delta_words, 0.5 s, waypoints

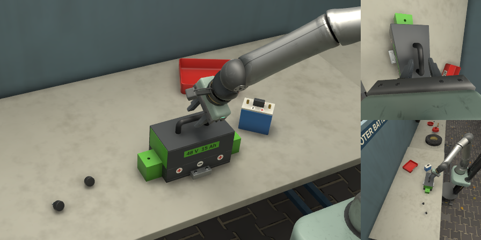R 99 904 1144, -36 86 36, -41 -49 77, 39. Camera 1918, 4 63 78, 100 -6 0

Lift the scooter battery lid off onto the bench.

R left 5 down 21 away 12 tipaway 0
